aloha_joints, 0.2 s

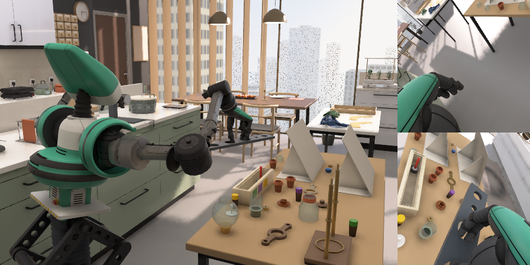R joints 100 73 -63 108 -104 89 -143, 509 -336 1132, -1 -1 -100, 100 -9 -1, 34, tips 15 22 124, 24 72 125, 7 70 125, -10 43 56, -22 42 51. L joints 38 78 18 106 81 -104 12, 415 457 1175, 0 0 -100, -100 0 0, 96, tips 15 12 123, 21 -106 124, 4 -106 125, -13 -107 122, -28 -104 102. Torso joints 235. Base. Camera -532 -1312 1470, 64 74 -21, 76 -65 0
[0.671, 1.353, 0.307, 1.845, 1.409, -1.814, 0.209, 1.00, 0.015, 0.012, 0.123, 0.021, -0.106, 0.124, 0.004, -0.106, 0.125, -0.013, -0.107, 0.122, -0.028, -0.104, 0.102, 1.748, 1.276, -1.097, 1.881, -1.810, 1.559, -2.499, 0.36, 0.015, 0.022, 0.124, 0.024, 0.072, 0.125, 0.007, 0.070, 0.125, -0.010, 0.043, 0.056, -0.022, 0.042, 0.051, 0.235, 0.000, 0.000, 0.000]

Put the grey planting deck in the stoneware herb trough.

[0.671, 1.353, 0.307, 1.848, 1.410, -1.815, 0.212, 1.00, 0.015, 0.012, 0.123, 0.021, -0.106, 0.124, 0.004, -0.106, 0.125, -0.013, -0.107, 0.122, -0.028, -0.104, 0.102, 1.748, 1.279, -1.096, 1.881, -1.808, 1.558, -2.501, 0.21, 0.016, 0.038, 0.121, 0.023, 0.064, 0.124, 0.005, 0.061, 0.122, -0.010, 0.044, 0.055, -0.021, 0.041, 0.052, 0.235, 0.013, 0.033, -0.047]
